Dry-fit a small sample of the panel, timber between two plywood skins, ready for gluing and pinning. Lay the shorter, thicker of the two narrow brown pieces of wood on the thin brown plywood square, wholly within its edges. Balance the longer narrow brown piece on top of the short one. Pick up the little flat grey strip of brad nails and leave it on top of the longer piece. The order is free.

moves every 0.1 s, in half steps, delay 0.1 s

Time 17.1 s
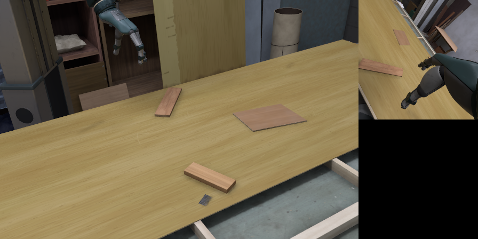C530 R461597504500600500577500436096t515488623i521606624m504606625e468466493

hold
Rm500498500
Ri498500500m500481499
Ri496500500m500456485
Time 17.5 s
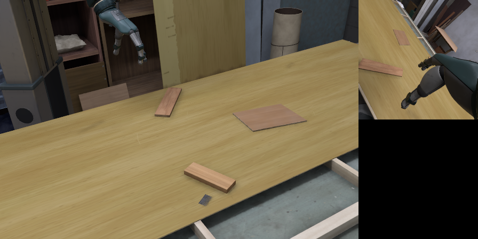C530 R461597504500600500577500436096t515488623i521606624m504601625e468466493

Ri495500500m501445462
Rm502459456
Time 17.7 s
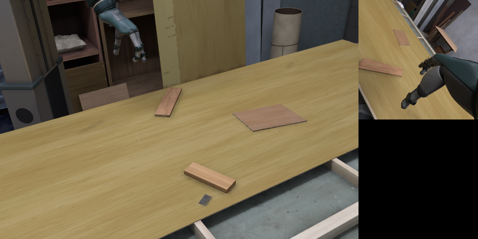C530 R461597504500600500577500436081t515488623i518606624m504561609e468466493

Ri498500500m502483469
Rm501496487
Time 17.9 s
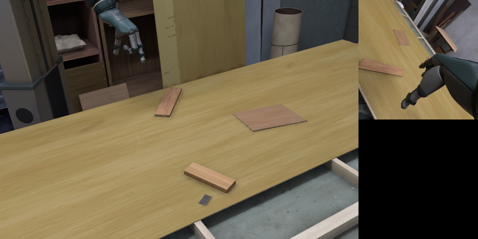C530 R461597504500600500577500436072t515488623i516604624m506544581e468466493

Rm500499494
Rm500500496
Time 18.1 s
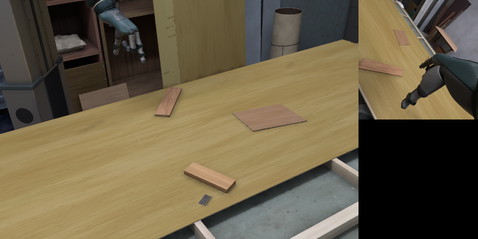C530 R461597504500600500577500436072t515488623i516605624m506544578e468466493

R502500494501502498500m500500497
R506500487499506496500
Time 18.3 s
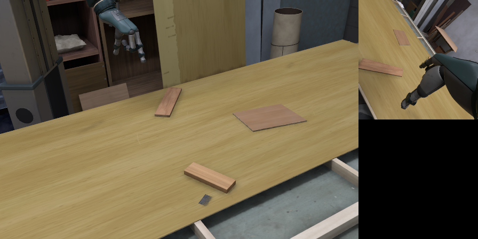C530 R461597504501600500576500435072t515488623i516605624m506544575e468466493

R516500472501512492500
R523500455500518487500
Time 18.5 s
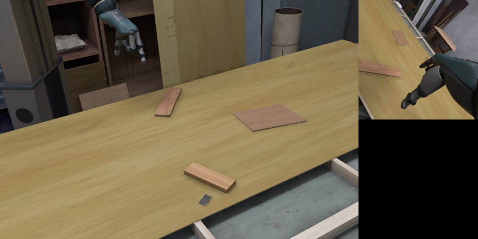C530 R463597500504600500572497431072t515488623i516605624m506544575e467466492

R530500441499524483500
R536500430501528479500t500501500i500499500
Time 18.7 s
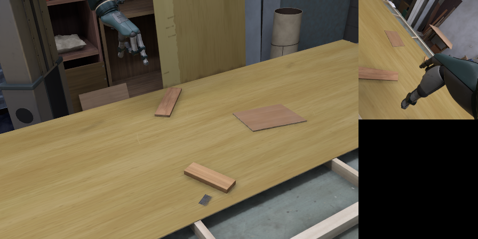C530 R466597496509600500568494427072t515488623i516605624m506544575e465466490

R541500423501528477500t500503501i500497501m500500499
R542500419501528477500t500507502i500494502m500500497
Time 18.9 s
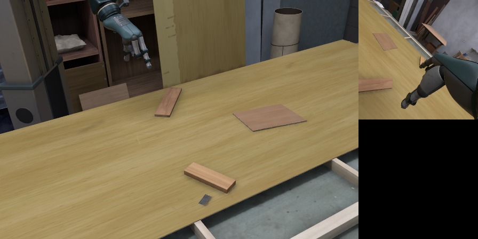C530 R471597488517599499559489420070t515489623i516604624m506544575e463465488

R543500417501526477500t500505502m500500498
R546500414502526475500t500502501i499498501m500500501
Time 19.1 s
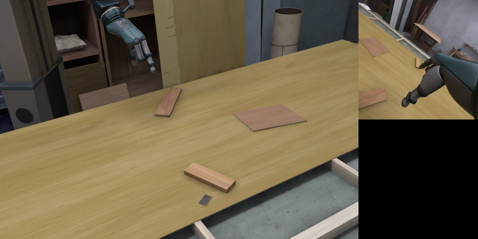C530 R476597479525597498550485415064t515493625i516600626m506544573e461466486

R547500410503526473500t500502501i500498501m500500501
R548500408504526474500t500506501i500494501m500500499
